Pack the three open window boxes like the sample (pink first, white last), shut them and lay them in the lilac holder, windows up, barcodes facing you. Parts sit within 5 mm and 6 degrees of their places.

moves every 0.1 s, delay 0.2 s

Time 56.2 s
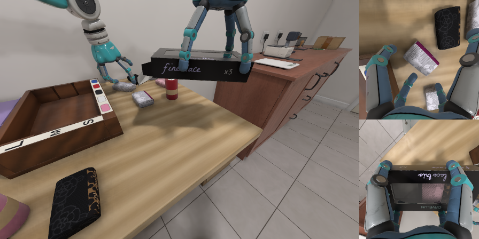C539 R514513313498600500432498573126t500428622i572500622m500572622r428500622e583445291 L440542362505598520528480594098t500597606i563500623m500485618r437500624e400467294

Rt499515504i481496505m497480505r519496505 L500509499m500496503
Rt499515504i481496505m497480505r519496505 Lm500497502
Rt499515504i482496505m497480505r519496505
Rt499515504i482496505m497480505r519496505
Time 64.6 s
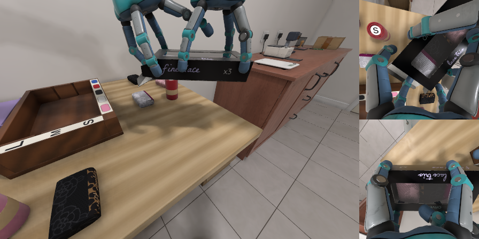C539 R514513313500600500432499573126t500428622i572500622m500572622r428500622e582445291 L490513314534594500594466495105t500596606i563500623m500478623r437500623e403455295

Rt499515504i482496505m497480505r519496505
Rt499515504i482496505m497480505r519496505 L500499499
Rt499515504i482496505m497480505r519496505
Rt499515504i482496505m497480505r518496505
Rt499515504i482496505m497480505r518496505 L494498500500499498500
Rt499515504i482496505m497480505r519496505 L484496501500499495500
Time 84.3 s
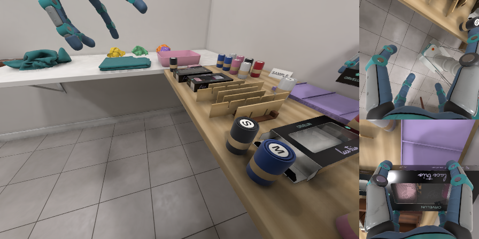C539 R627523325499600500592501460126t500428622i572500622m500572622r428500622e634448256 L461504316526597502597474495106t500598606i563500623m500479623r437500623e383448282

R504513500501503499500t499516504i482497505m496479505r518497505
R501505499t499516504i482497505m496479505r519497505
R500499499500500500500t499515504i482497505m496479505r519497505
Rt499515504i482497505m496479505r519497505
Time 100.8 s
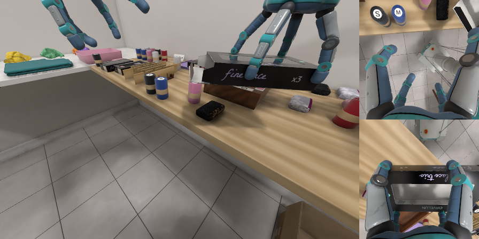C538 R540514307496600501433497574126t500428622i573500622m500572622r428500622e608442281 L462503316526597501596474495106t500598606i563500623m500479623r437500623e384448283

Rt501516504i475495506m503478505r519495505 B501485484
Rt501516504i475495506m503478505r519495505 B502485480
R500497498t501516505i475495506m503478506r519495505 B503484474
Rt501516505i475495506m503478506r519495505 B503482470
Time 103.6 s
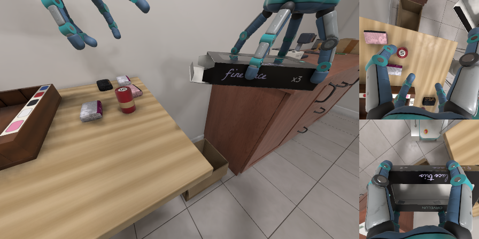C538 R540514307496600500433497574126t500428623i572500622m500572622r427500622e608442280 L462504316526597501596474495106t500598606i563500623m500479623r437500623e384448283

R499498498t501516504i476495505m503479505r519495505 L499498498 B506430510
R499498499t501516504i476495506m503479506r519495505 L499498498501499500500
Rt501516504i476495506m503479506r519495505
Rt501516504i476495506m503479506r519495505
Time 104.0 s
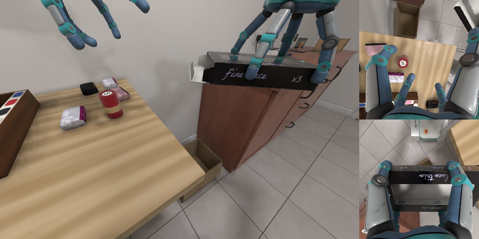C539 R540514307496600500433497574126t500428623i572500622m500572622r427500622e608442280 L462504316526597501596474495106t500598606i563500623m500479623r437500623e384448282

Rt501516504i476495505m503478505r519495505
Rt501516504i476495505m503478505r519495505 L504499500
Rt501516504i476495505m503478505r519495505
Rt501517504i476495505m503479505r519495505
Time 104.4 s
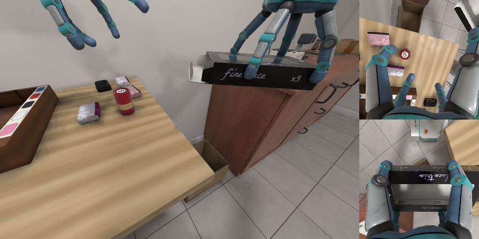C538 R540514307496600500433497574126t500428623i572500622m500573622r427500622e608442281 L462504316526597502596474496106t500598606i563500623m500479623r437500623e384448283

Rt501517504i476495505m503479505r519495505 L497499500
Rt501517504i476495505m503479505r519495505 L498497497500500500500
Rt501516504i476495506m502479506r519495505
R499499500t501516504i477495506m502479506r519495505 L501500501500499500500 B501501494
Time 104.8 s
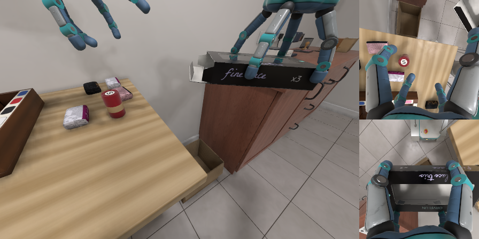C539 R540514307496600500433497574126t500428622i572500622m500572622r427500622e607442280 L462504316526597502597474496106t500598606i563500623m500479623r437500623e384448282

R490499502i477495506m502479506r519495505 L499505509500496501500
R474499505i476495506m502478506r519495505 L491510516499492500500
R460496502501499500500t501517504i476495505m502478505r519495505 L486512519499487501500
R456497504501500499500t501517504i476495505m502478505r519495505 L487515525500485501500
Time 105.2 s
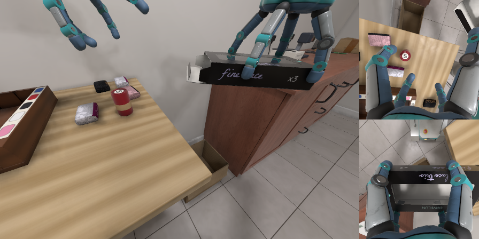C539 R538514307496600500433498574126t500428622i573500622m500573622r427500622e606442281 L462505318525597502597475498106t500598606i563500623m500479623r437500623e384448282

R454498506501500499500t501517504i476495505m502479505r519495505 L486518530500484501500
R456498506t501517504i477495505m502479505r519495505e459500512 L484519530499483501500
R467497503501499500500i477494506m502479506r519495505e468498507 L485517528499483501500
R479497501i477494506m502479506r519495505 L486517529499483501500
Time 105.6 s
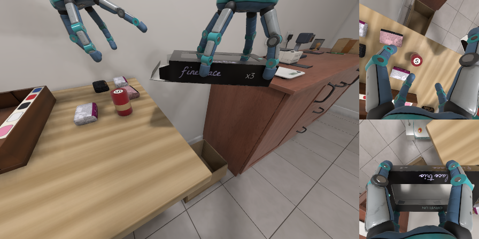C539 R520514310498600501433498574126t500428622i572500622m500572622r427500622e589443289 L456512329523597506595476519106t500598606i563500623m500479623r437500623e384452284

R490498500i477494506m502479506r519495505 L487519530499484501500
Rt501517504i476495505m502478505r519495505 L487521528500484501500
Rt501517504i477495505m502478505r519495505 L489527523500487501500
Rt501517504i477495505m502478505r519495505 L492530516500490501500
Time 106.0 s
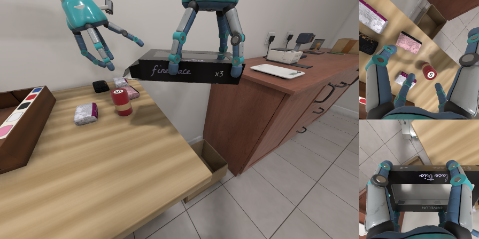C539 R510513311498600502432497573126t500428622i573500622m500573622r427500622e579443291 L449520342520598510588478543106t500598606i563500623m500479623r437500623e388457287

R500499499i477494506m502479506r519495505 L496526509
Ri477494506m502479506r519494505 L499518503
Ri477494506m502479506r519494505 L500508499
Ri477494505m502478505r519495505
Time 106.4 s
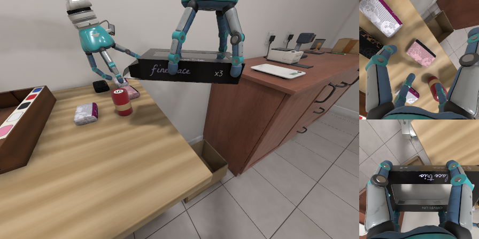C539 R510513311498600502432497573126t500428622i572500622m500572622r427500622e579443291 L445533350517598512581479556106t500598606i563500623m500479623r437500623e391463290

Ri477494505m502478505r519495505 L501498500
Ri477494505m502478505r519495505
Ri477494506m502479506r519494505
Ri477494506m502479506r519494505
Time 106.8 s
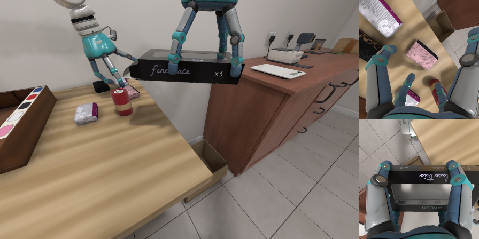C539 R510513311498600502432497573126t500428622i572500622m500572622r427500622e579443291 L445535350517598512581479555106t500598606i563500623m500479623r437500623e391465290

R501498499i477494506m502479506r519494505
Ri477494506m502478506r519495505
Ri477494505m502478505r519495505
Ri477494505m502478505r519495505
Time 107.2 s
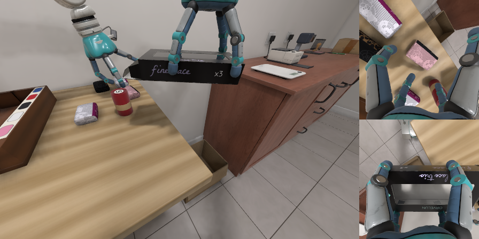C539 R510513311498600502432497573126t500428622i573500622m500573622r427500622e579443291 L446535351517598512581479555106t500598606i563500623m500479623r437500623e392465290

Ri477494505m502478505r519495505
Ri477494506m502479506r519494505
Ri477494506m502479506r519494505
Ri477494506m502479506r519494505 L502499500500497500500
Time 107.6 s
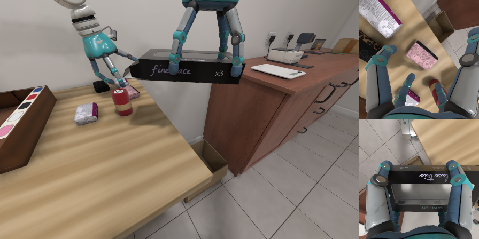C539 R510513311498600502432497573126t500428622i572500622m500572622r427500622e580443291 L446535351517598512581479555106t500598606i563500623m500479623r437500623e392465290

Ri477494506m502478506r519494505 L505501499500494499500
Ri477494505m502478505r519494505 L505508499500494499500
Ri477494505m502478505r519495505 L503517499500496500500
Ri477494505m502478505r519494505 L502521499500498500500
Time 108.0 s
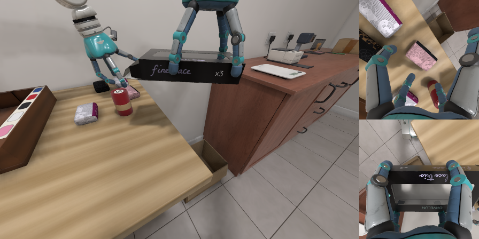C539 R510513311498600502432497573126t500428622i573500622m500573622r427500622e580443291 L447536351517598513578479559106t500598606i563500623m500479623r437500623e392465290

Ri477494506m502479506r519494505 L501521499500499500500
Ri478494506m502479506r519494505 L500518499
Ri478494506m502479506r519494505 L500514499
Ri477494506m502478506r519494505 L500508499e502503501
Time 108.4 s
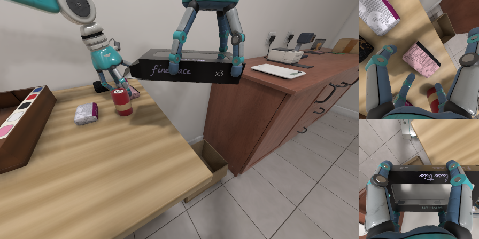C539 R510513311498600502432497573126t500428622i572500622m500572622r427500622e579443291 L447544351516598513576479562106t500598606i563500623m500479623r437500623e394470291

Ri477494505m502478505r519494505 Le502498501
Ri477494505m502478505r519494505
Ri478494505m502478505r519494505
Ri478494505m502479505r519494505
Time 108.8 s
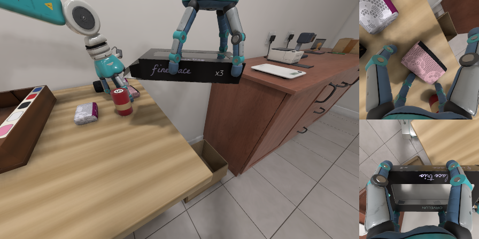C539 R510513311498600502432497573126t500428622i573500622m500573622r427500622e580443291 L448549350516598513576479562106t500598606i563500623m500479623r437500623e395471292

R500499499i478494506m502479506r519494505
Ri478494506m502479506r519494505 Li491500501r508500501
Ri478494506m502479506r519494505 Li487500502r513500502
Ri477494506m502478506r519494505 Li487500502r513500502
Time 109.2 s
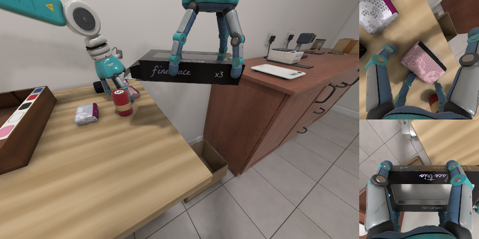C539 R510514311498600502432497573126t500428622i572500622m500572622r427500622e579443291 L448549351516598513576479562106t500598606i563500623m500479623r437500623e395471292

Ri477494505m502478505r519494505 Li487500501r513500501
Ri478494505m502478505r519494505 Li489500500r511500500
Ri478494505m502478505r519494505 Li491500499
Ri478494505m502479505r519494505 Li492500499r507500499
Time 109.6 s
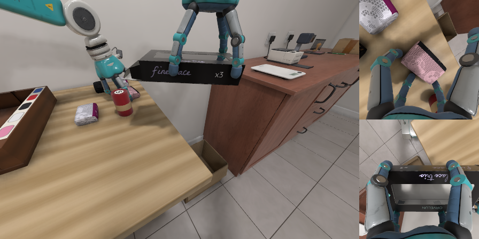C539 R510514311498600502432497573126t500428622i573500622m500573622r427500622e579443291 L448549350516598513576479562106t500598606i550500625m500479623r450500625e395471292

Ri478494506m502479506r519494505 Li490500499r509500499
Ri478494506m502479506r519494505 Lt500500499i487500499r510500499
Ri478494506m502479506r519494505 Lt500504496
Ri477494506m502478506r519494505 Lt500504496
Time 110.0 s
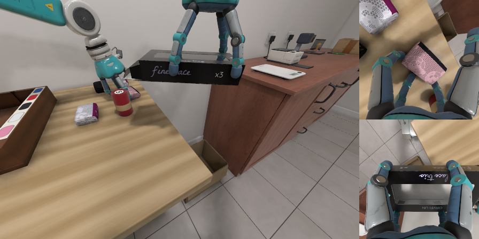C539 R510514311498600502432497573126t500428622i572500622m500572622r427500622e579443291 L448549351516598513576479562105t500598607i545500625m500479623r454500625e395471292

Ri478494505m502478505r519494505 Lt500504496
Ri478494505m502478505r519494505 Lt500504496
Ri478494505m502478505r519494505 L500495500
Ri478494505m502479505r519494505 L500484500
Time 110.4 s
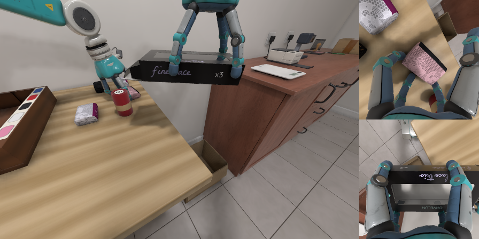C539 R510514311498600502432497573126t500428622i573500622m500573622r427500622e580443291 L448549351516598513576479562105t500598607i544500625m500479623r453500625e395471292

Ri478494505m502479505r519494505 L500471499
Ri478494506m502479506r519494505 L501459497500501500500
R501498499i478494506m502479506r519494505 L503451493500503500500
R506499498500501500500i478494506m502479506r519494505 L507449487500508500500
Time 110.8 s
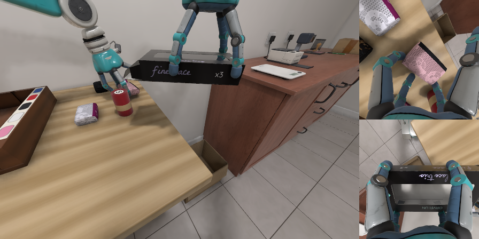C539 R510514311498600502432497573126t500428622i572500622m500572622r427500622e579443291 L447543351516598513576479562110t500602602i544500625m500479623r453500625e394468291

R508499497i478494505m502478505r519494505 L512453480500512501500
R505499498i478494505m502478505r519494505 L516460473500516502500
Ri478494505m502478505r519494505 L517467470500518501500
Ri479494505m502479505r519494505 L518472469500519501500
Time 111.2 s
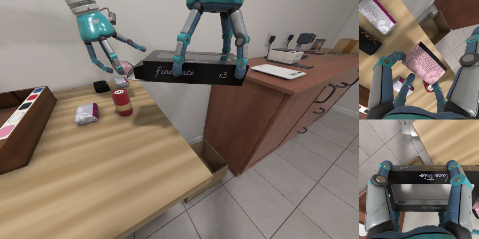C539 R512514311498600502433497574126t500428622i573500622m500573622r427500622e581443291 L451523346517598512582479553110t500602602i544500625m500479623r453500625e391458289

Ri479494505m502479505r519494505 L519476468500518501500
Ri479494506m502479506r519494505 L521481466500518502500
Ri479494506m502479506r519494505 L521485465500518502500
Ri479494505m502479506r519494505 L520489465500518501500e504491500
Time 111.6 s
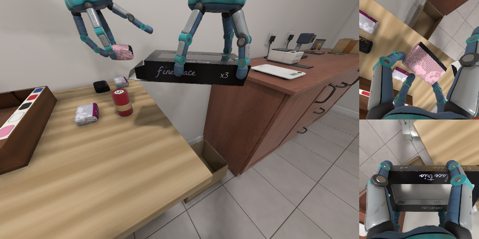C539 R512514311498600501433497574126t500428622i573500622m500572622r427500622e582443291 L459510332518598507594481529110t500602602i544500625m500479623r453500625e390451288

Ri478494505m502478505r519494505 L519492468500517501500
Ri478494505m502478505r519494505 L515495474500513501500
Ri479494505m502478505r519494505 L511496482500508500500
Ri479494505m502479505r519494505
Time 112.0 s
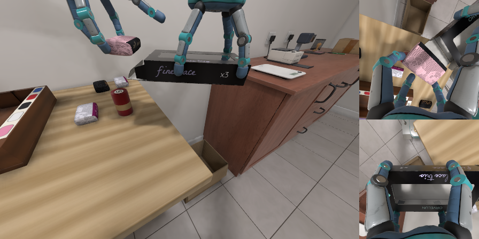C539 R512514311498600501433497574126t500428622i572500622m500573622r427500622e582443291 L467505318517599503599483503110t500602602i544500625m500479623r453500625e392447288

Ri479494505m502479506r519494505 L501499498500501500500
Ri479494505m502479506r519494505
Ri479494506m502479506r519494505
Ri479494506m502478506r519494505
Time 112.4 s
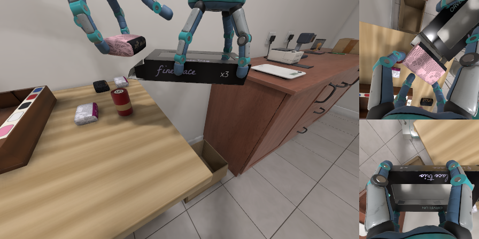C539 R512514311498600502433497574126t500428622i573500622m500572622r427500622e582443291 L470505313517599502598483495110t500602602i544500625m500479623r453500625e393446288

Ri479494505m502478505r519494505
Ri478494505m502478505r519494505
Ri478494505m502478505r519494505 L500499499
Ri479494505m502479506r519494505
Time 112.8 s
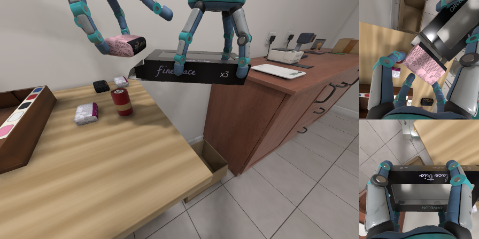C539 R512514311498600502433497574126t500428622i573500622m500572622r427500622e582443291 L470505313517599502599483495110t500602602i544500625m500479623r453500625e393446288

Ri479494505m502479506r519494505
Ri479494505m502479506r519494505
Ri479494505m501478505r519494505
Ri479494505m501478505r519494505 L502501499
Ri479494505m501478505r519494505 L505505499500500499500
Ri479494506m501479506r519494505 L505509500
Ri479494505m501479506r519494505 L503513500
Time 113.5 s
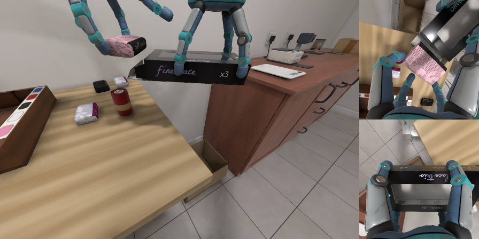C539 R512514311498600502433497574126t500428622i573500622m500572622r427500622e582443291 L470505313517599502598483495110t500602602i544500625m500479623r453500625e394447289

Ri479494505m501479506r519494505 L501515499
Ri479494505m501478505r519494505 L500514499
Ri479494505m501478505r519494505 L501510499
Ri479494505m501478505r519494505 L501505499
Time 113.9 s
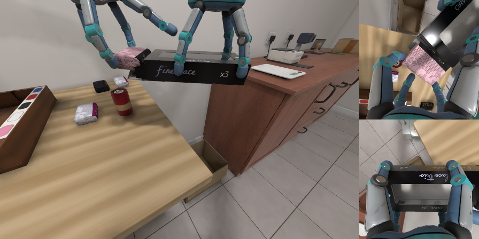C539 R512514311498600502433497574126t500428622i572500622m500573622r427500622e582443291 L472511314517598502598483495110t500602602i544500625m500479623r453500625e394450290

Ri479494505m501479505r519494505 L503499499
Ri479494505m501479506r519494505 L505495499
Ri479494505m501479506r519494505 L507495499
Ri479494505m501479506r519494505 L508497499
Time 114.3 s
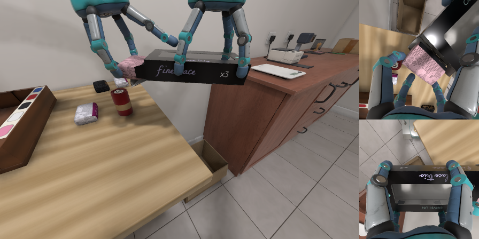C539 R512514311498600502433497574126t500428622i573500622m500572622r427500622e582443291 L473514314518598502598483495110t500602602i544500625m500479623r453500625e395452291

Ri479494505m501478506r519494505 L508499499
Ri479494505m501478505r519494505 L506499498
Ri479494505m501478505r519494505 L503499498
Ri479494505m501478505r519494505
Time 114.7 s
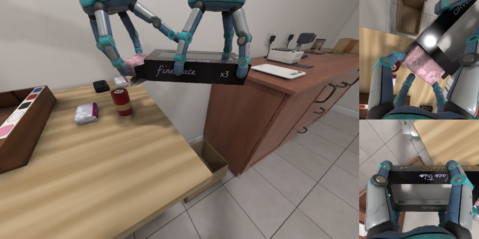C539 R512514311498600502433497574126t500428622i572500622m500573622r427500622e582443291 L476514314517598502598483495110t500602602i544500625m500479623r453500625e398451292

Ri479494506m501479506r519494505
Ri479494505m501479506r519494505
Ri479494505m501479506r519494505 Lt500495506i498500500r499500500
Ri479494505m501478505r519494505 Lt500501499i513500499r488500499
Ri479494505m501478505r519494505 Lt500501499r487500499
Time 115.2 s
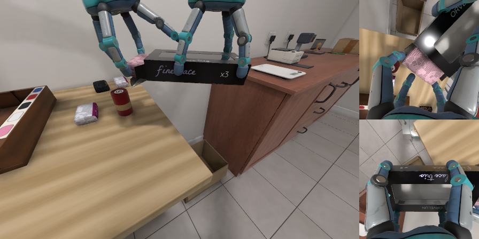C539 R512514311498600502433497574126t500428622i573500622m500573622r427500622e582443291 L477514313518598502598483495110t500602602i544500625m500479623r453500625e398451292

Ri479494505m501478505r519494505 Lt500501498i513500499r487500498
Ri479494505m501479505r519494505 Li511500498r491500498
Ri480494505m501479506r519494505 Lt500499500i508500499r495500499
Ri480494505m501479506r519494505 Lt500504496
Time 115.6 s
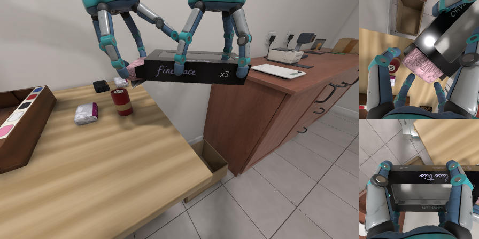C539 R512514311498600502433497574126t500428622i572500622m500572622r427500622e582443291 L477514313518598502598483495108t500601604i557500624m500479623r440500624e398451292

Ri480494505m501479506r519494505 Lt500504496i502500500
Ri479494505m501478506r519494505 Lt500504496
Ri480494505m501478505r519494505 Lt500503497
Ri480494505m501478505r519494505
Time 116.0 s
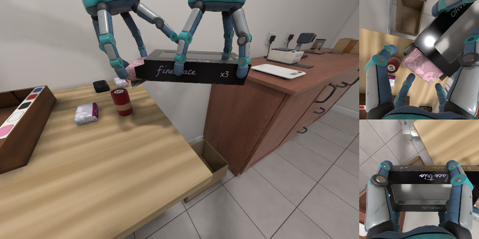C539 R512514311498600502433497574126t500428622i573500622m500573622r427500622e582443291 L477514313518598502598483495107t500600605i563500623m500479623r437500623e398451292

Ri480494505m501478505r519494505
Ri480494506m501479506r519494505 Lt500499500
Ri480494505m501479506r519494505 Lt500498502
Ri479494505m501479506r519494505 L499501499500501499500t500498502
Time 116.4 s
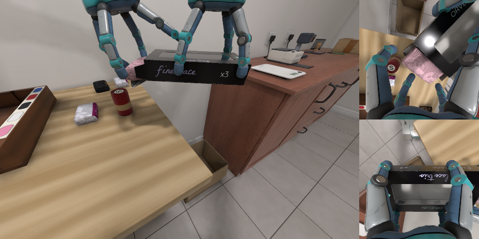C539 R512514311498600502433497574126t500428622i573500622m500572622r427500622e582443291 L477514313518598502598483495111t500603602i563500623m500479623r437500623e398451292

Ri479494505m501479505r519494505 L497504498501501498500t500498501
Ri480494505m501478505r519494505 L499504498501501497500
R500498499i480494505m501478506r519495505 L503502498500500496500
Ri480494505m501479506r519494505 L507498498500500496500
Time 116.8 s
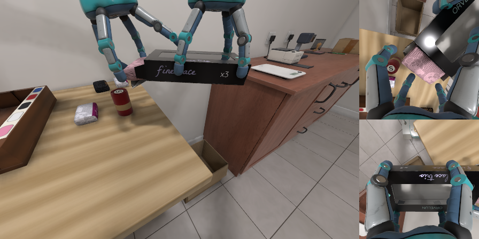C539 R512514311498600502433497574126t500428622i572500622m500573622r427500622e582443291 L476515313519598502598481494107t500599605i563500623m500479623r437500623e397452292

Ri480494505m501479506r519494505 L508495499500500495500
Ri480494505m501479506r519494505 L509494499500500495500
Ri480494505m501478505r519495505 L510494498500500496500
Ri480495505m501478505r519495505 L512495498500500496500
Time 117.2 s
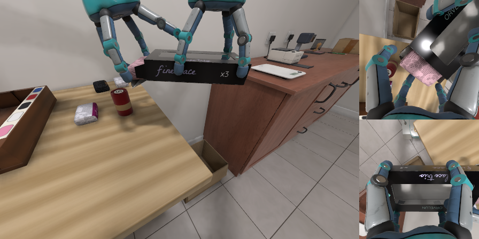C539 R512513311498600502433497574126t500428622i573500622m500573622r427500622e582443291 L479515313526597502596474494106t500598605i563500623m500479623r437500623e396454292

Ri480494505m501479505r519495505 L512496498500500497500
Ri480494505m501479505r519494505 L512498499500500497500
Ri480494505m501479505r519494505 L512498499e507498503
Ri480494505m501479506r519494505 L510499498500500499500
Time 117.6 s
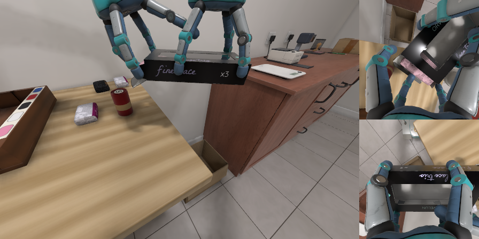C539 R512513311498600502433497574126t500428622i573500622m500572622r427500622e582443291 L483513312531595502595470494106t500598605i563500623m500479623r437500623e398455292

Ri480494505m501479506r519494505 L508499498
Ri480494505m501479506r519494505 L505499499
Ri480494505m501479505r519494505
Ri480494505m501479505r519494505
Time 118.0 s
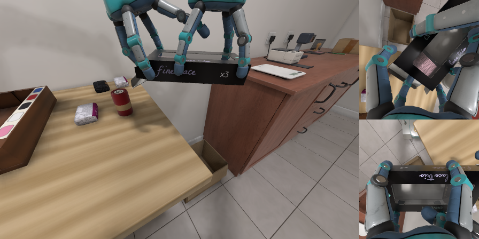C539 R512514311498600502433497574126t500428622i573500622m500573622r427500622e582443291 L488514312533595501594468494106t500598605i563500623m500479623r437500623e401454294

Ri480494505m501479505r519494505
Ri480494505m501479505r519494505
Ri480494505m501479506r519494505 L492496500
Ri480494505m501479506r519494505 L481493500
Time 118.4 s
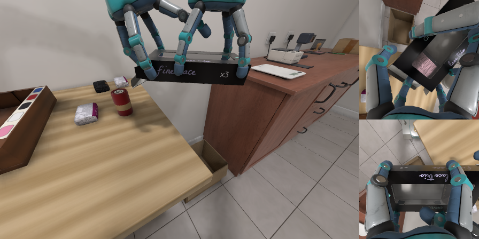C539 R512514311498600502433497574126t500428622i573500622m500572622r427500622e582443291 L488513312532595502594468494106t500598605i563500623m500479623r437500623e402454294

Ri480494505m501479506r519494505 L472487500499501501500
Ri480494505m501479506r519494505 L467480501499500502500
Ri480494505m501479505r519494505 L462481507500497503500
Ri480494505m501479505r519495505 L457487515500494504500
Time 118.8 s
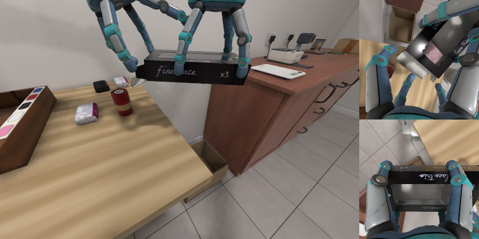C539 R512514311498600502433497574126t500428622i573500622m500573622r427500622e582443291 L479510313532595501595468494106t500598605i563500623m500479623r437500623e395453291

Ri480495505m501479505r519495505 L456498525499491503500
Ri480494505m501479505r519494505 L459509532499488502500
Ri480494505m501479506r519494505 L461514534499487502500
Ri480494505m501479506r519494505 L462514535499487502500e492506495
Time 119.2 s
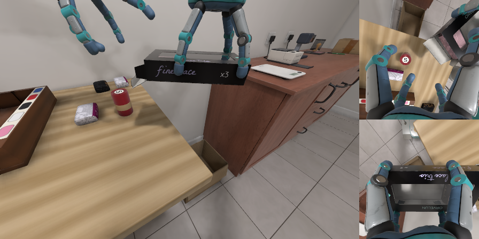C539 R512514311498600502433497574126t500428622i573500622m500572622r427500622e582443291 L463506320528596503596472502106t500598605i563500623m500479623r437500623e385451284

Ri480494505m501479506r519494505 L461515535499487501500e495505497
Ri480494505m501479505r519495505 L461515535500487501500
Ri480495505m501479505r519495505 L461515535500486502500
Ri480495505m501479505r519495505 L461515534499486502500
